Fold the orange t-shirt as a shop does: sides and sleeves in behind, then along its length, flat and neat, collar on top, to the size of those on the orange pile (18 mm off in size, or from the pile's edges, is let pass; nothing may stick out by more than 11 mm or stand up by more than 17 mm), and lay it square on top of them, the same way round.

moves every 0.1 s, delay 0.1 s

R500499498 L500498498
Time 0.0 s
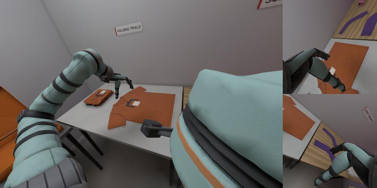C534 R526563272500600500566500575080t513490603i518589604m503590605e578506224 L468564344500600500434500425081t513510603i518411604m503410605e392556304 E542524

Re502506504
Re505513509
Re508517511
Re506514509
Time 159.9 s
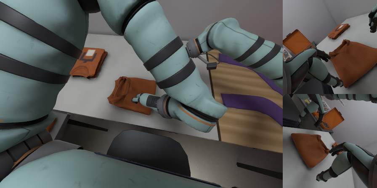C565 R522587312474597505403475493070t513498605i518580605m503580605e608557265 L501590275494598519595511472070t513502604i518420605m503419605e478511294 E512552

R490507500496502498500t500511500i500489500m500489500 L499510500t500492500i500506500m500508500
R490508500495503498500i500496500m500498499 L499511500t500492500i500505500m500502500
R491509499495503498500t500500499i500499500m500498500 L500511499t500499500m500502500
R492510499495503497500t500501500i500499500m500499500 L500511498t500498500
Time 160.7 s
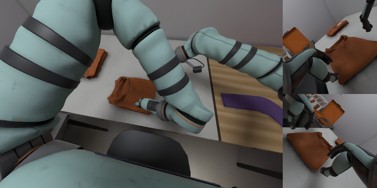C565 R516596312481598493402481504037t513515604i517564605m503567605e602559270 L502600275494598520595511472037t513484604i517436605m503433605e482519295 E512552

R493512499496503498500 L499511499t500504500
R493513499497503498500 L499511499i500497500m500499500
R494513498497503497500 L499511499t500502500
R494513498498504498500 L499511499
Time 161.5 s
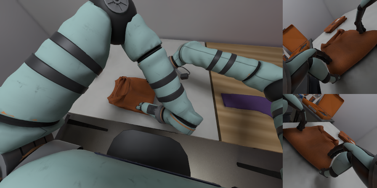C565 R511609312485598485402487514043t513511604i518567605m503567605e598562272 L502611275494598519595511472044t513489604i518433605m503432605e485527295 E512552

R499509499 L499506499
R499508499 L499505499
R499506499 L499504499
R499504499 L499503499
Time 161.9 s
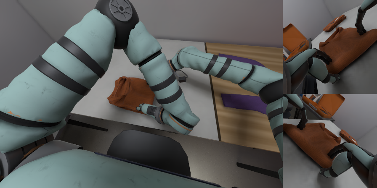C565 R511613312485598485402488515043t513511604i518567605m503567605e597565272 L502614275494598519595511472044t513489604i518433605m504432605e486530296 E512552

R499503499 L499502499
hold
L499501500
hold
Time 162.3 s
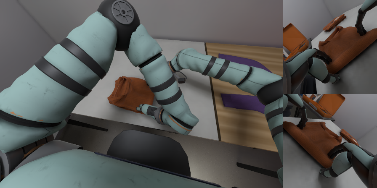C565 R511615312485598486402487515043t513511604i518567605m503567605e597566272 L502615275494598520595512472044t513489604i518433605m504432605e486531296 E512552

hold
Rm500501500 Lm499501500
Lm499501501
Rm500501501
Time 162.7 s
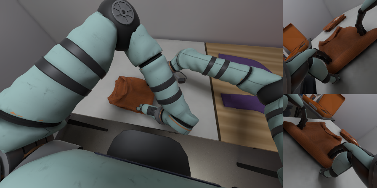C565 R511615312485598486402487515043t513511604i518567605m503567605e597566272 L502615276494598520595512472044t513489604i518432606m503432605e486531296 E512552

hold
Li501499501
Ri501500500 Lm499502501
hold
Rm500501501
Rt500504500i500496500m500496500 Lt500496500i500505499m500505500
Rt500505500i499495500m500495500 Lt500495500i499506499
Ri499495500m500495500 Lm500505500
Rt500504500i500495500m500495500 Lt500496500i500505500m500505500
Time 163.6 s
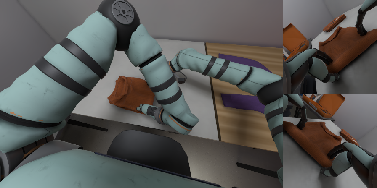C565 R511615312485598486402487515037t513515604i518564605m504565605e597566272 L502615276494598520595512472038t513485604i518436605m504434605e486530296 E512552

Rt500504500i500495500m500495500 Lt500496500i500505500m500505500
Ri500495500m500495500 Lm499500500
R500501499t500503500i500495500 Lt500496500i500505500m500499500
Rt500504500i500495500m500496500 Li500505500
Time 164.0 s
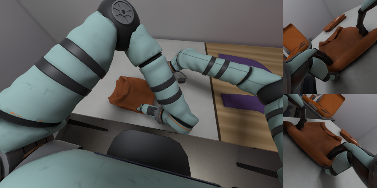C565 R511615312485598486402487515030t513518604i518560605m504561605e597566272 L502615276494598520595512472032t513482604i518440605m504436605e486530296 E512552

Ri500494500m500496500 Lt500496500i500505500
Rt500504500i500494500m500496500 Lt500496500i500507500
Rt499504500i500493499m500496500 Lt500496500
Rt499504500i500493499m500496500 Lt500496500i500508499
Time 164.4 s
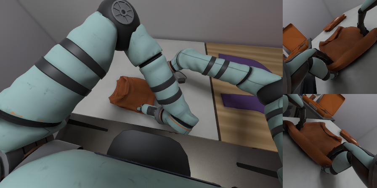C565 R511615312485598486402487515022t513521604i518555606m504558605e597566272 L502615276494598520595512472026t513478604i518443606m504436604e486530296 E512552

Rt500505500i500493500m500496501 Li500503499
Rt500505500i500494500m500496501 Lt499497500
Rt500506499i500493499m500496500 Lt499496500
Rt500506500i500491499m500494500
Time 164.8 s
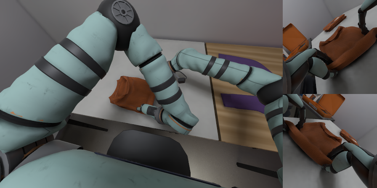C565 R511615312485598486402487515015t513524605i518550607m504555606e597566272 L502615276494598520595512472023t513475605i518443606m504436604e486530296 E512552

Rt500506500i499491499 Lt500495500
Rt500506500i499497499m500495500 Lt500495500
Rt500506498i499492498m500498499 Lt500495500
Rt501518494i498485495m500494498 Lt500494500
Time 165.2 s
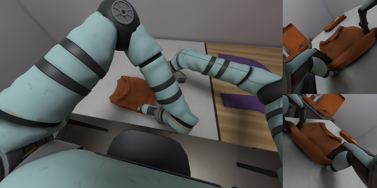C565 R511615312485598486402487515010t513526606i518547607m504551606e597566272 L502615276494598520595512472020t513472605i518443606m504436604e486531296 E512552

Rt503528488i498477490m500491496 Lt500493499
Rt504531485i498475488m500490496 Lt500492499
Lt499492499
Ri498476488 Lt500493499
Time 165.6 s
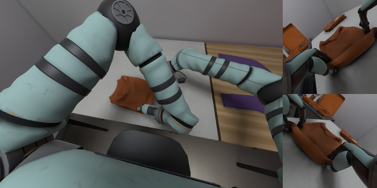C565 R511615312485598486402487515004t512529605i517545606m503548604e597566272 L502615276494598520595512472016t513468605i518443606m504436604e486531296 E512552

Lt500492499
Rt504531485m501492496 Lt501488496i499509498m500502500
Lt502478490i499518495m500508499
Lt504468483i499525491m500512498
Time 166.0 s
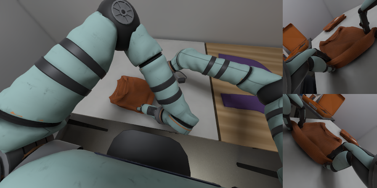C565 R511615312485598486402487515004t513529605i518545606m504548604e597566272 L502615276494598520595512472009t513462605i518443606m504436604e486530296 E512552

Lt504471485
hold
Li491519492
Lt503472485m499510498
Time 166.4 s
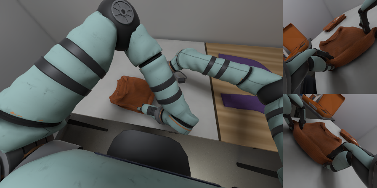C565 R511615312485598486402487515004t513529605i518545606m505548604e597566272 L502615276494598520595512472002t513458604i527449605m504439605e486530296 E512552

Li491519492m499510497
Lt506473485i495521491
hold
Li500522491
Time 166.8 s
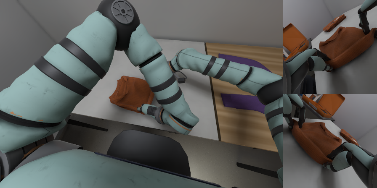C565 R511615312485598486402487515004t513529605i518545606m505548604e597566272 L502615276494598520595512472002t507457603i516446606m503439605e486530296 E512552

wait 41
R500500499 L499500499
R500499499 L499499499
R500496499 L499497499
R499493499 L499493499
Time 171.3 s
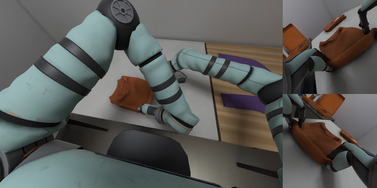C565 R511614312485598486402488515004t513529605i518545606m505547604e597566272 L502615276494598520595512472002t506457603i515446606m503439604e486530296 E512552

R499490500 L499490499
R500487500 L499487499
R500484500 L499484499e494491502
R500481500 L500482500
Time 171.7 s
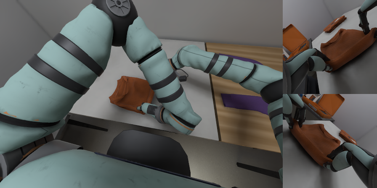C565 R511611312486598486402488515004t513529605i518545606m505547604e598563272 L502611275494598520595511472002t506457603i514446606m503439604e485527295 E512552

R500479501 L501480501
R501478501 L501478501
R502477501 L501477501
R502476502 L502477501
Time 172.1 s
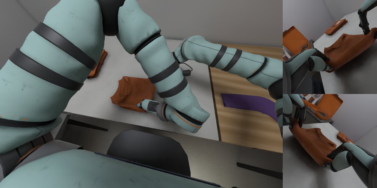C565 R512602312486598486402488515004t513529605i518545606m505547604e599558273 L502602276494598519595511472002t506457603i514446606m503439604e482520295 E512552

R503477503 L503477502
R504477503 L504477503
R504477503 L504477503
R504477503 L504478502
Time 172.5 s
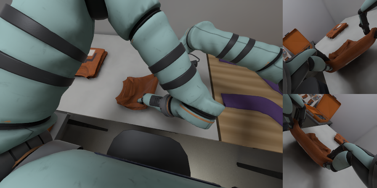C565 R514592314486598486402488515004t513529605i518545606m505547604e599553273 L504592277494598519595511472002t506457603i514446606m503439604e480512293 E512552

R504477503 L504478503
R505478503e501486500 L504478503
R506478504 L505479503
R506478504 L506479504
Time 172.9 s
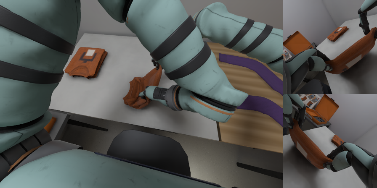C565 R516583315486598486402488515004t513529605i518545606m505547604e600547273 L506583279494598519595511472002t506457603i514446606m503439604e478504290 E512552

R507479505 L507479505
R508479505 L508479505
R508479506 L509479505
R509479506 L509479506
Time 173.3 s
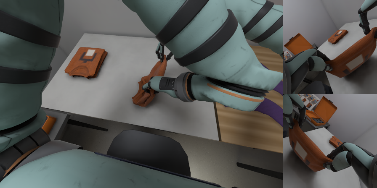C565 R520574318485598486402488515004t513529605i518545606m505547604e601542273 L510574281494598519595511472002t506457603i514446606m503439604e477498286 E512552

R509479506 L508480506
R508479506 L508480506
R508480507 L508480507
R508480507 L507480507
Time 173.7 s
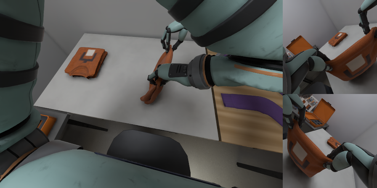C565 R524565321486598486402488515004t513529605i518545606m505547604e600538273 L514565285494598519595511472002t506457603i514446606m503439604e476492281 E512552

R506482506 L506482506
R505484505 L506483505
R505486505e495499503 L505485504
R504487504e495501503 L503488504
